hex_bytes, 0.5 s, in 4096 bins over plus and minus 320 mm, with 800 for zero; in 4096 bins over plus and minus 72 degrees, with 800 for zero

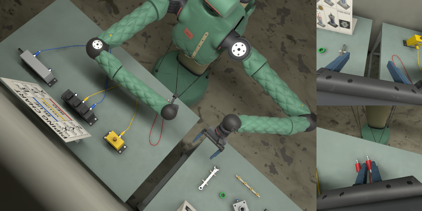R 240 1607 479, 11 87 47, 98 0 -22, 14. L 397 1426 191, -50 71 -51, -72 0 70, 110. Camera 1634, 11 95 28, 99 -11 0

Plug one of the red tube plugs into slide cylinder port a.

8F05F070571F7FF990FFF8018047FC800800800000
